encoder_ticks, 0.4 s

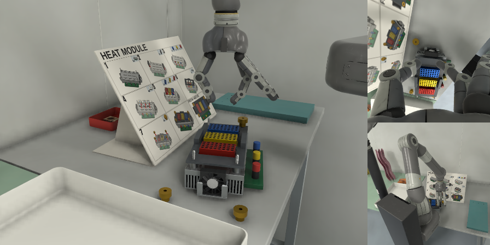R joints -56 31 -47 132 32 39 108, 438 92 142, 0 0 -100, -79 -61 1, 36, tips 0 -31 176, 30 123 159, 0 29 178, -30 124 157. Torso joints 846. Base. Camera -67 699 361, 69 -64 -35, -68 -73 0
1410,2400,1511,3549,2417,2494,3276,36,0,-31,176,30,123,159,0,29,178,-30,124,157,846,0,0,2048

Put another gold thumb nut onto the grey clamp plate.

1611,2474,1715,3443,2383,2431,2869,37,0,-31,176,30,125,156,0,29,178,-30,124,158,846,0,0,2048
